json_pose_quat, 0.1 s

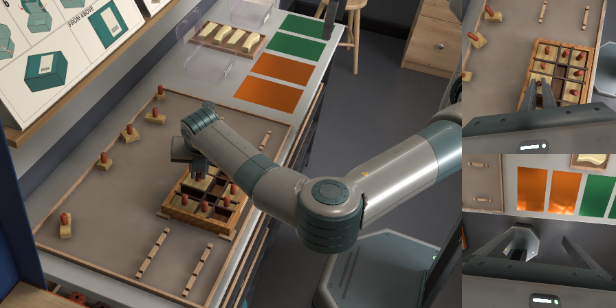R 482 -202 261, 0 0 -100, 0 -100 0, 128. L 632 365 65, 18 -38 -91, -91 -41 -1, 13. Base. Camera 251 1202 953, 25 -70 -66, -91 -40 8
{"right": {"position": [0.482, -0.202, 0.261], "rotation": [0.001, 1.000, 0.000, -0.001], "gripper": 0.128}, "left": {"position": [0.632, 0.365, 0.065], "rotation": [0.115, 0.820, -0.530, 0.184], "gripper": 0.013}, "base": [0.000, 0.000, 0.000]}

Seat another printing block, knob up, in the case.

{"right": {"rotation": [0.000, 1.000, 0.000, -0.001]}, "left": {"position": [0.631, 0.366, 0.060], "gripper": 0.000}}
